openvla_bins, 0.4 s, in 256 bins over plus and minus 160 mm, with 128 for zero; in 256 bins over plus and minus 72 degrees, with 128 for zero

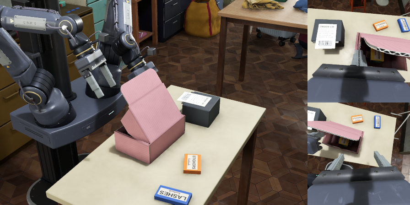R -154 -46 1249, 47 86 21, -27 37 -89, 94. L 13 -23 1411, 55 83 5, -56 41 -73, 2. Base. Camera 1594, -2 -87 -50

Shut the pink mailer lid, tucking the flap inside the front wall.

141 102 120 123 99 128 218 128 128 128 128 128 128 1 128 128 128
